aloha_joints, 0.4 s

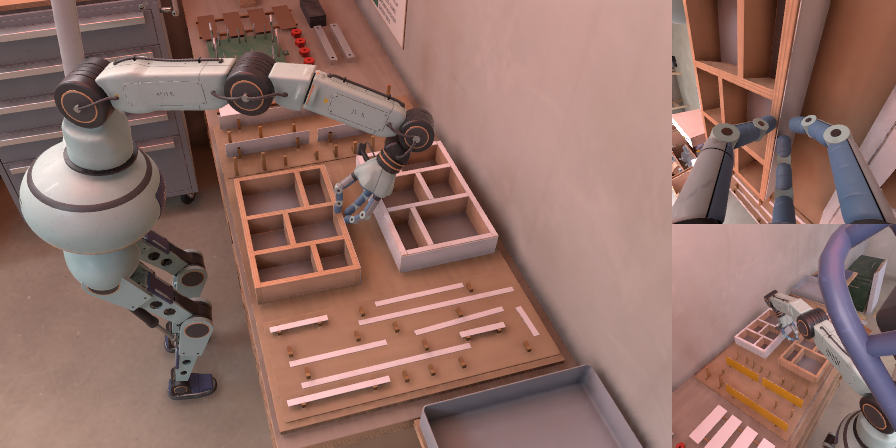R joints 25 67 33 -11 105 -4, 474 -292 69, -58 1 -81, 76 -35 -55, 17, tips 0 -19 147, 13 8 146, -14 8 146. Torso joints 274. Base. Camera 206 -1271 1079, 17 68 -72, 97 -25 0
[0.431, 1.176, 0.582, -0.194, 1.831, -0.077, 0.12, 0.000, -0.019, 0.147, 0.013, 0.008, 0.146, -0.014, 0.008, 0.146, 0.274, 0.000, 0.000, 0.000]

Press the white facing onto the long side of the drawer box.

[0.435, 1.167, 0.613, -0.193, 1.796, 0.115, 0.02, 0.000, -0.011, 0.145, 0.014, 0.007, 0.146, -0.014, 0.008, 0.146, 0.274, 0.000, 0.000, 0.000]
